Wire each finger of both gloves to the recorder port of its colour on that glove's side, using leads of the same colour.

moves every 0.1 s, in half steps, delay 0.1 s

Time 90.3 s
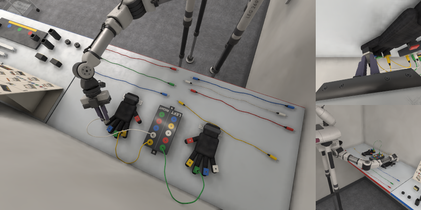C573 R425659279515569429598501521011e464616397

hold
hold
R502502500502500500510
hold
hold
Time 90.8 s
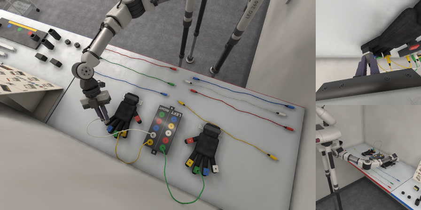C573 R425659279515570430598501521011e464614397

hold
R498488508502502500500
R495470522506510500500
R492448540512518501500
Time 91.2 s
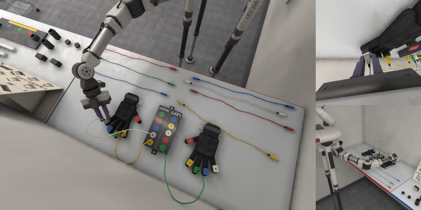C573 R426658279515571431598500521021e464613397

R493436556516526503500e493426556
R502438560520530501500e496408558
R516452559522532501500e501412550
R531474552524532499500e506418536
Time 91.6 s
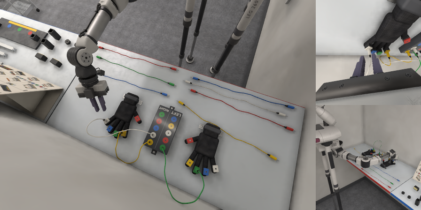C573 R425647289503577437600500505021e462600407

R539488546522532497500e508420527
R545498545522532495500e511430521
R547498545522532495500e511434511
R549498543522532495500
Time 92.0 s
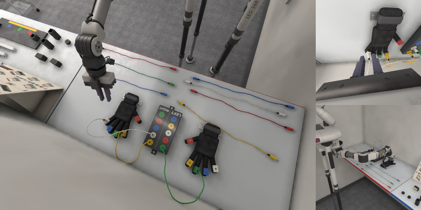C573 R432643299491586451598500483021e464584414

R547498543522532493500
R547498543523532491500
R548498541521532489500e513450491
R550498541521532489500e509466491
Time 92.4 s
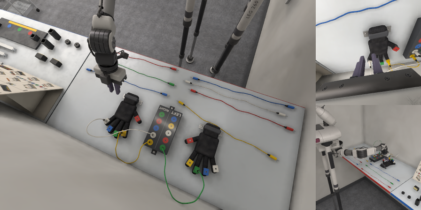C573 R442643308486593467592500461021e466573414

R550498541521532489500e502490496
R550500541519532487500
R548500541519534485500e500500500
R550498541519532485500e498510502
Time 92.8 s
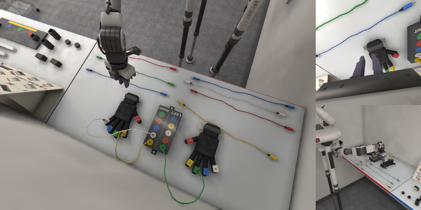C573 R452643316488598484581500441021e468568414

R550498539517532483500e496516504
R550500541515532483500e500504508
R550500541515532481500e504494508
R550498541513532481500
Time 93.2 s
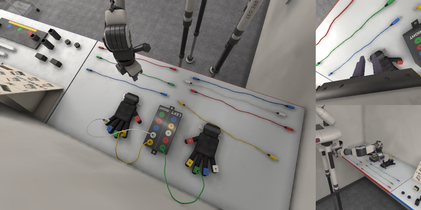C573 R462643325497600498565500424021e467569415

R550498539513532481500
R548498539511532481500
R550500539511532479500
R548500539509532479500e506500528
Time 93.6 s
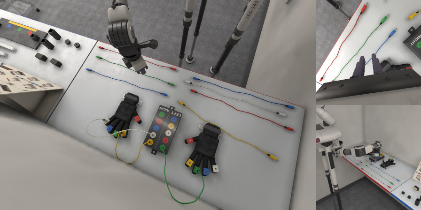C573 R472643333511599506547500412021e468569418

R548498539507532478500e510496535
R548498541507532478500
R550498541505532476500
R548500539503532476500
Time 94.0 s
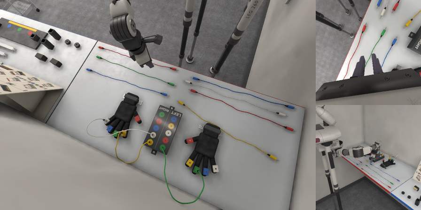C573 R482642341527596507526500403021e470569425

R546502537503532476500
R542506533501530478500
R536512528501530478500
R529522524499530478500e515528543
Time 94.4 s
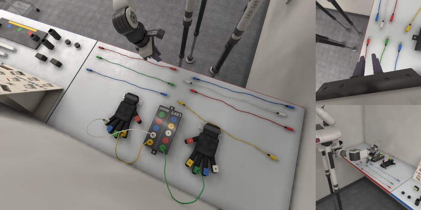C573 R491643349543590501503500400021e473572436

R521532517499528480500e514530539
R513544509497526482500e510540535
R506552502497526482500e506550530
R502550500497524484500e505550522
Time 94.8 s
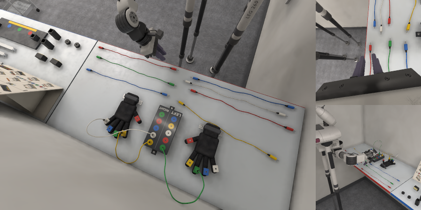C573 R496649352555583491484500401021e476579444

R500540500497518488500e505536516
R500526500496512492500
R498514500
hold
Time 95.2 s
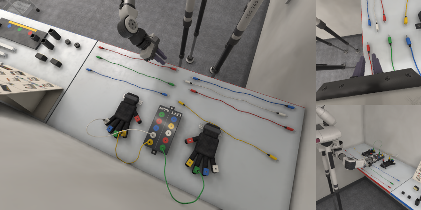C573 R496657352561577481470500404021e477587448

R500502500500500500500
hold
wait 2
R516508495498504494500
R533518488495506488500
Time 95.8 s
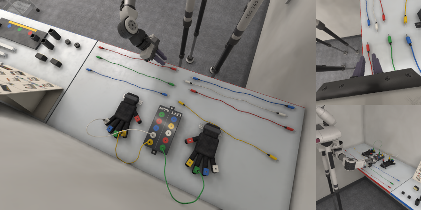C573 R496658352561577481470500405021e477588449

R545526485493508484500
R547528485493508482500
R539530488495506486500
R529532492496504492500
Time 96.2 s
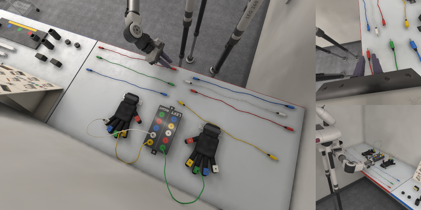C573 R504662350568569475465500406021e477596450

R516530495
R510528497
R504518498
hold
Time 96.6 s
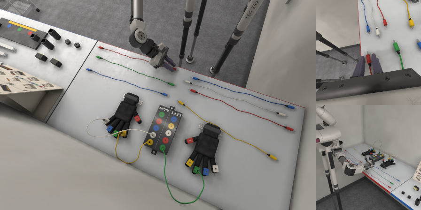C573 R508668348570566472463500407021e477602450

R500500500
R500500500500500500479
hold
hold
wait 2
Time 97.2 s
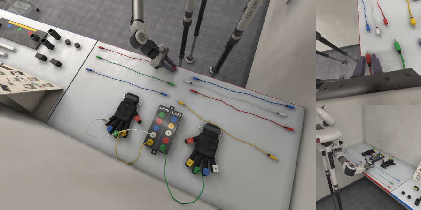C573 R508669348570566472463500407017e477602450

hold
hold
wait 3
R500478500504494506500e491470487
R500454500505488514500
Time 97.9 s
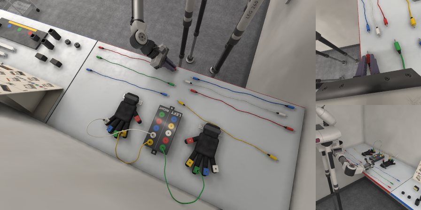C573 R508669348570566472463500407011e477602449

R500434494507480522500
R503428486507476524500
R504432474508474527500e474414436
R506444462506474528500
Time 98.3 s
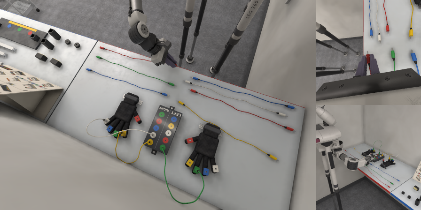C573 R509656347561578485477500403011e474589444

R509458448504474530500
R510472438502474530500
R510482430502474530500
R513488425500472530500
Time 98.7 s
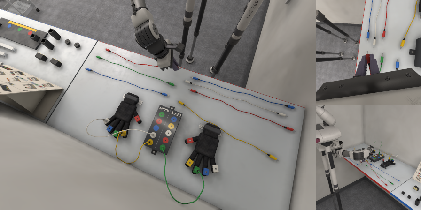C573 R511648336545589498495500400011e468574426

R513490423498472532500e489480385
R513492421496474532500e495490387
R511492421494474530500e500494394
R511490423494474530500e502504400
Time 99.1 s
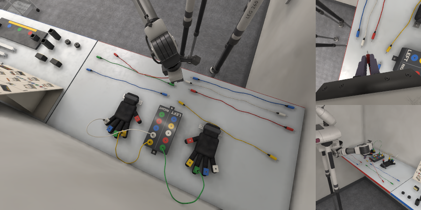C573 R514646320524597504514500401011e466569402

R511490423492474530500
R513490423490474529500
R513490423490472529500e519498411
R513490423488472529500e519510417
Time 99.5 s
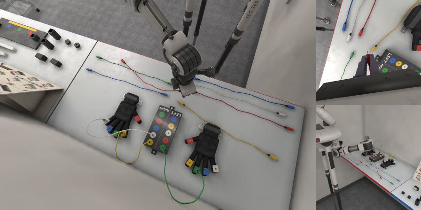C573 R516644305504600501533500406011e468568382

R511492421486474529500e525500423
R511490421486474527500e530488430
R513490421484474527500e526508433
R513490423482472527500e524516441
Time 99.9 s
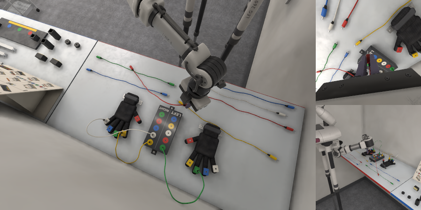C573 R519642289485598491550500413011e473568366

R511490423482472525500
R511488421482472525500
R511488421481474523500
R511492423479474523500
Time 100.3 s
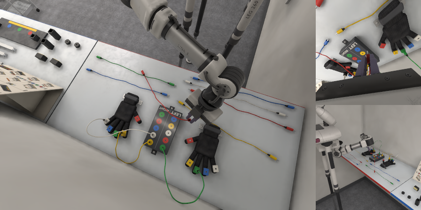C573 R521640273471592475566500425011e479570355

R511498427477472521500e520498471
R508510436477472521500e515500477
R503532454475474518500e505510488
R500554474477476517500
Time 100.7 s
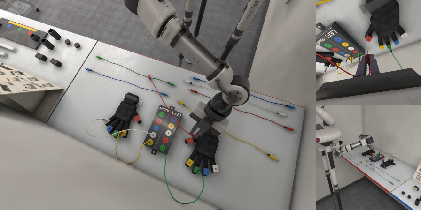C573 R523641258464582455578500438011e483569348

R499558490483482511500
R500548498
R500532500
R500518500500500500500
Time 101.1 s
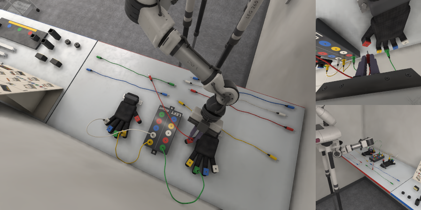C573 R523651256464574444584500446011e482575347

hold
hold
hold
hold
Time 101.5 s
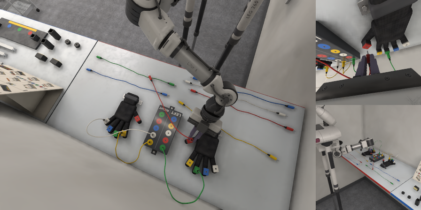C573 R523653256464574444584500446011e482577346

hold
R500508500498498500500
R500516500498498502500
R500518500e502506494
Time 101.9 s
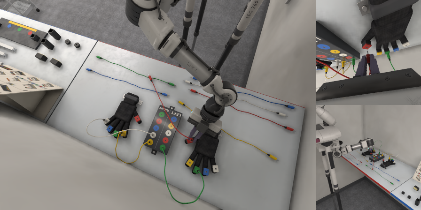C573 R523654256465574443585500447011e482577346

R502512498e504498494
R502512500
R500518500
R500524500
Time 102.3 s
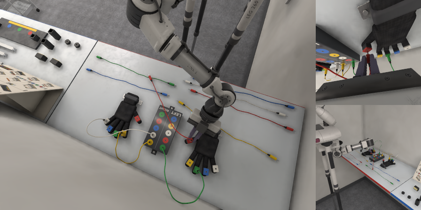C573 R523656256464574443585500447011e483578345

R500530500
R500536500
R500538500
R500534500
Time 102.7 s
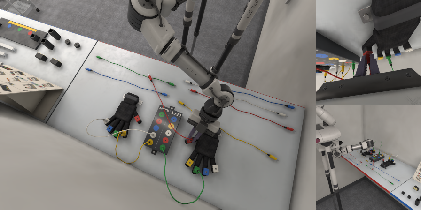C573 R523660256463572441585500447011e483581345

hold
R500518502
R500506502e500492502
R500504502e500490502
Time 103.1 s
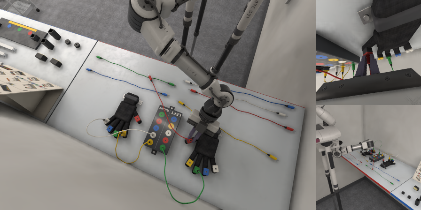C573 R523660256463572441585500447011e482582344

hold
hold
R502504502502500498510
hold
hold
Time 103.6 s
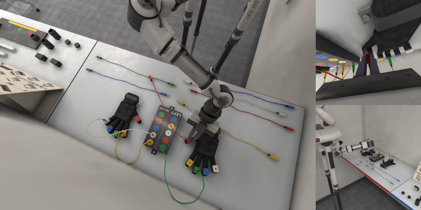C573 R523660256464573442585500447011e482581345

R502504502502500500500
hold
hold
R504488506502498498500
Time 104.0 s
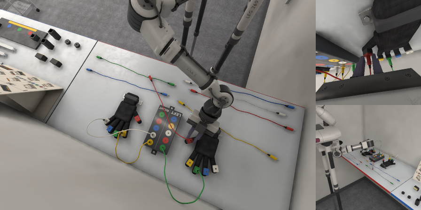C573 R523660256464574443585500447021e483581345

R511468519506494496500
R516444535510490493500e488452533
R517428553517484489500e483434553
R506432562523480487500e470452570
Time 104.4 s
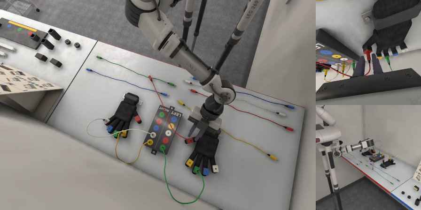C573 R525655260468577444587500450021e481577348

R488454567529478488500e457488580
R470478566531476488500e457506580
R460494564533476488500
R456498561533476488500
